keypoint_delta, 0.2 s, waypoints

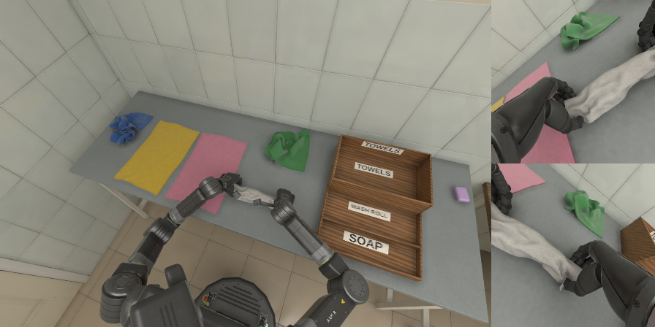R 72 995 413, -9 99 5, 29 -2 96, 39, tips 16 23 124, 21 76 125, 4 79 125, -13 75 122, -27 77 109. L -121 995 489, 10 100 -3, -42 1 -91, 46, tips 16 -20 124, 21 -79 125, 4 -82 125, -13 -79 122, -27 -80 109. Base. Camera 1010, -6 84 54, 100 7 0

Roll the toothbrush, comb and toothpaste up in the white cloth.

R500501500497500488503500509t499491501i500503500m500500500r500505500l500505500 L500502499501500505496500495t499500500i500504500m500506500r500507500l500506500 B500501500
